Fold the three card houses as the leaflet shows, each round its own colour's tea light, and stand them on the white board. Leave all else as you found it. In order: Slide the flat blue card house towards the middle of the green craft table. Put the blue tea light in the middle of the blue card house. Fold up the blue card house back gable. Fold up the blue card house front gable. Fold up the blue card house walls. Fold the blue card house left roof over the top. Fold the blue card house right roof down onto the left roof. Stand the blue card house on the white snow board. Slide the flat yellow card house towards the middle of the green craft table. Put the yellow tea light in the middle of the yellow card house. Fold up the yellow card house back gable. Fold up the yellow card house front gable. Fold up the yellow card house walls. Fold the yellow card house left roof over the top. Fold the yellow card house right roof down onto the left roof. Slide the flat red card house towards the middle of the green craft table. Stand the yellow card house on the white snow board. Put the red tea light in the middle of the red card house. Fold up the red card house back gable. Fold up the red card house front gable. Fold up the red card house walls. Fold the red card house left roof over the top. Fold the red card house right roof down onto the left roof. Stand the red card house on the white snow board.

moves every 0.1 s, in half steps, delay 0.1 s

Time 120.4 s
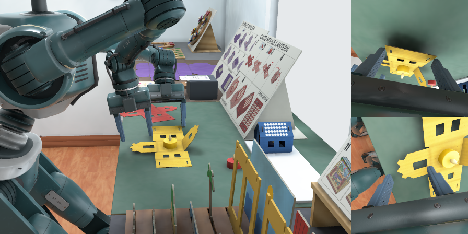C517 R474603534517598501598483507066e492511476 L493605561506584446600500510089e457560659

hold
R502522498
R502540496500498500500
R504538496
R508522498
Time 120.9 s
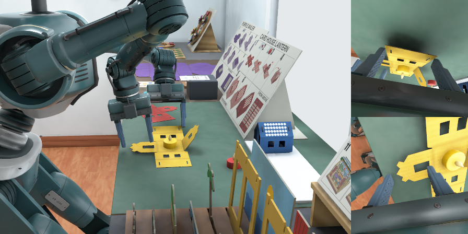C517 R475608533517598501598483508066e493513477 L493605561506584446600500510089e457560659

R516510501
R522500503
R516490501
R510480501
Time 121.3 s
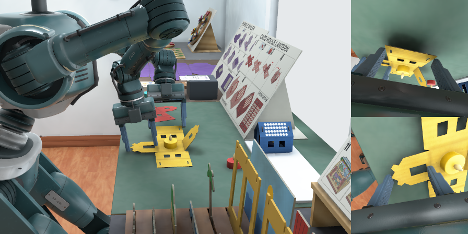C517 R478610534517599501598483508066e494516476 L494605562506584446599500511089e457560659

R514470503
R522466503502502498540 L496502498
R534462504500502498540 L496508498
R548460505500500498540e487478477 L496514498
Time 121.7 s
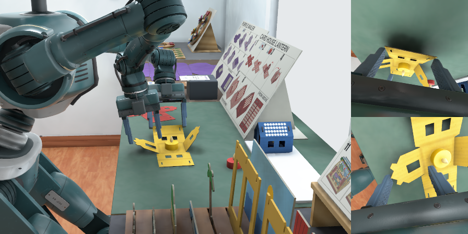C517 R481604534517599501598483508074e493513473 L494606562507584446599499511089e457560659

R558462503500500498532 L496520500
R564468504 L496522500
R568478506 L498520500
R568486506500500500500 L500516500
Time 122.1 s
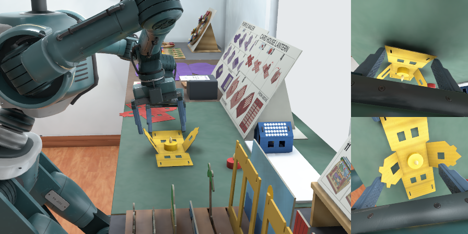C517 R493596535517598502598483508110e491510468 L493610562506584446599500510089e457561659

R566498506500500502500 L500510500
R560510504500500504500 L500504500500502500500
R532526498504500508500
R500538494511498511500 L500502500
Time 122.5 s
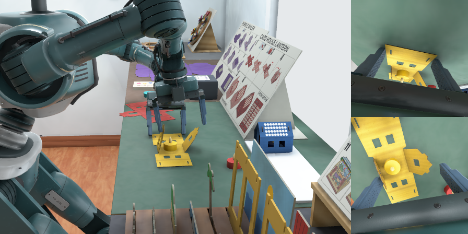C517 R505596536515599501599485508110e492514466 L493611562505584446600500510089e457562659

R477542485519498515500
R465542476523498519468e492538433
R466540472527498518500
R471532474525500514500 L500502498504500500500
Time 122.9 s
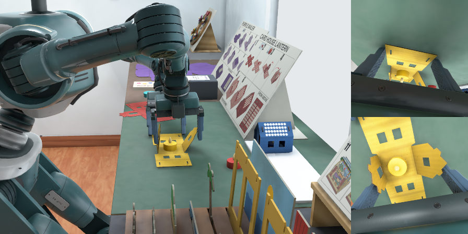C517 R502604533504599514600495508109e492522457 L493611562505584446600500509089e457562659

R481522479520500507500 L500500498516500503500
R489512485512500503479 L500498498530500504500
R496506494506500500500 L500496498536500504500
R500504498 L500494496538500504500
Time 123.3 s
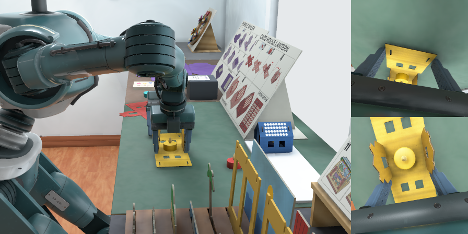C517 R497609528498596529600500508070e489529445 L493611561504591458600500509089e462561656

L500494498538500504500
R500502500 L500494498534500504500e553472445
R500502500 L500494498522502501500
hold
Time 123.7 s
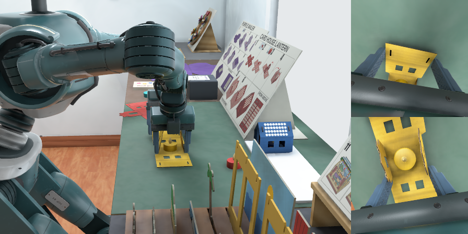C517 R497610528498596529600500508070e488529444 L493610561502598481599500510089e474557645

hold
hold
R502502500500500500504 L500502500500500500513
hold
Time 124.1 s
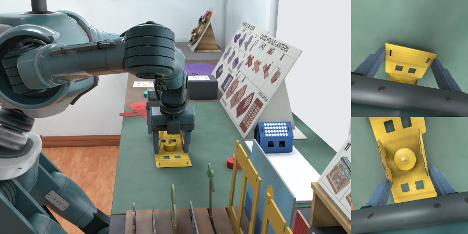C517 R497610528498596529600500508070e489529444 L493610561502599484600500509089e476555643

R500504500
R498504500 L500498502
R498508500 L497490516508500502500
R500512500 L496484532514500503460
